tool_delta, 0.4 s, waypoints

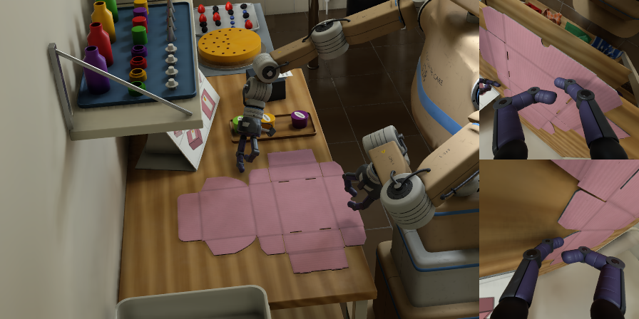R -60 1216 1632, -24 75 -62, 50 -45 -74, 0, tips 0 0 146, 0 12 108. L 230 1188 1415, -34 88 34, 47 47 -75, 0, tips 0 0 147, 0 -12 108. Base. Camera 1237, -3 59 81, 100 6 0

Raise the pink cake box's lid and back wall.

R498498503501500500500t500500500i500501501 L560510539504498490500i500500500
